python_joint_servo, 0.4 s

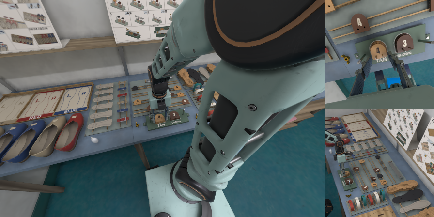R joints -44 1 -36 134 1 45 7, 338 45 51, 0 0 -100, 0 -100 0, 59. Torso joints 206. Base. Camera -5 116 552, 62 -16 -77, -25 -97 0
arm.servo_j([-0.767, 0.015, -0.627, 2.343, 0.012, 0.785, 0.127])
arm.gripper.move(0.059)
torso.move(0.206)
base.move(0.000, 0.000, 0.000)

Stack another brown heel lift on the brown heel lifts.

arm.servo_j([-0.772, -0.086, -0.592, 2.219, -0.059, 0.995, 0.208])
